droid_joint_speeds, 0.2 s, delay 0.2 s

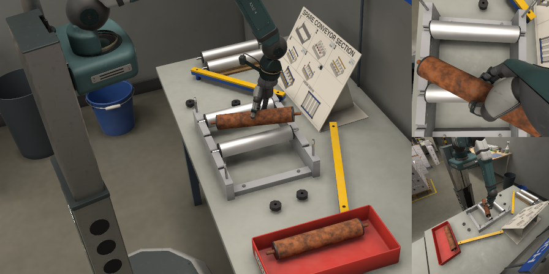R joints 12 72 85 36 -51, 471 -102 157, -64 -34 -69, 47 53 -70, 44, tips 16 34 122, 23 93 127, 6 92 125. Torso joints 936. Base. Camera -205 -1425 1220, 28 75 -60, 89 -44 -12

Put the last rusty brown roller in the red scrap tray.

[0.28, -0.15, 0.17, -0.22, 0.39, 0.70, 0.000, 0.000, 0.000, 0.000, 0.000, 0.000, 0.000, 0.000, 0.000, 0.000, 0.000, 0.000, 0.00]
